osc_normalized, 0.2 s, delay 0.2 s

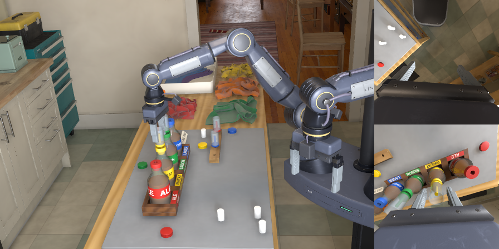R 458 -522 1100, 0 0 -100, 87 50 0, 50. L 429 120 1189, 0 0 -100, 0 100 0, 110. Base. Camera 1246 708 1829, -54 -72 -43, -77 63 -9

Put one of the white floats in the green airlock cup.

[-0.035, 0.108, 0.171, 0.002, 0.003, 0.055, 0.08, 0.001, -0.002, 0.000, 0.000, 0.000, 0.000, -1.00, 0.000, 0.000, 0.000]
